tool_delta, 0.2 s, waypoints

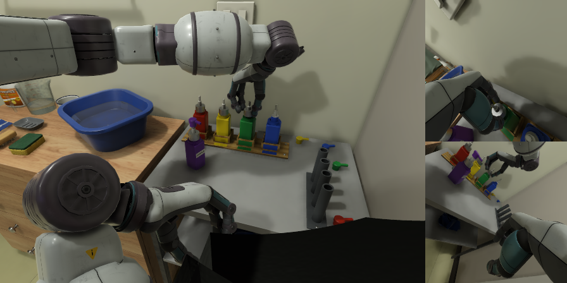R -19 395 249, 35 92 -17, 68 -13 72, 50, tips 22 23 154, 30 93 155, 6 93 154. L 110 363 722, 3 100 -1, 66 -3 -75, 35, tips 21 -30 153, 30 -85 155, 6 -84 154. Base. Camera 1306, -1 57 82, 100 2 0

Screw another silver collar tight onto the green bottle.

R500500501500500500501t500500500i500499500m500500500 L499500502503500447499t500499500i500500500m500500500 B500500500
